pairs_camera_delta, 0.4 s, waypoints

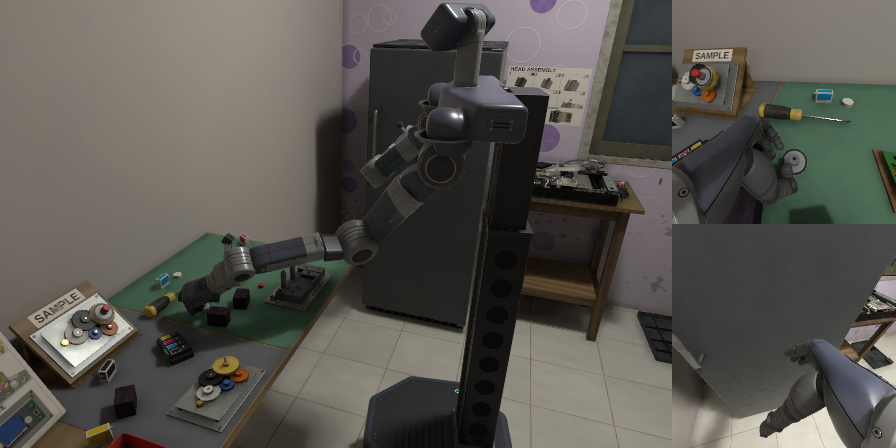R 318 -262 2084, -33 60 73, 79 -24 56, 96, tips 15 -12 123, 21 106 124, 4 106 125, -13 107 122, -28 104 102. L -362 213 1281, -9 59 80, 99 -6 16, 12, tips 18 -28 106, 17 -66 108, 7 -44 74, -10 -40 66, -21 -39 60. Base. Camera 733, 1 -92 -40

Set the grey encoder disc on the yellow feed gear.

R: position x=+0 y=+0 z=+0 thumb thumb_x=+0 thumb_y=+0 thumb_z=+0 | L: position x=-3 y=+14 z=+25 grip=+1 thumb thumb_x=+0 thumb_y=+0 thumb_z=+0 index index_x=+0 index_y=+0 index_z=+0 middle middle_x=+0 middle_y=+0 middle_z=+0 ring ring_x=+0 ring_y=+0 ring_z=+0 little little_x=+0 little_y=+0 little_z=+0
